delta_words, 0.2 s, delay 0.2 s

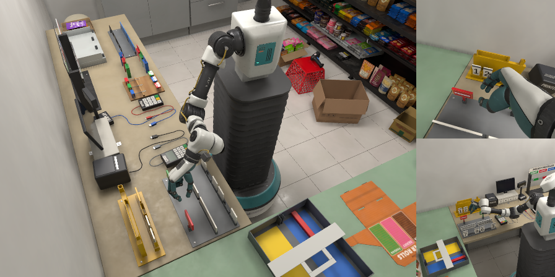R -90 997 587, 14 87 -46, -94 -3 -34, 18, tips 15 30 124, 24 64 125, 6 64 125, -10 40 65, -21 39 59. Base. Camera 1139, 0 75 66, 100 0 0

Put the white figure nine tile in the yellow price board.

R right 83 down 22 away 43 tipaway 1 tipright 2t500500500i500500500m500501500r500500500l501500500
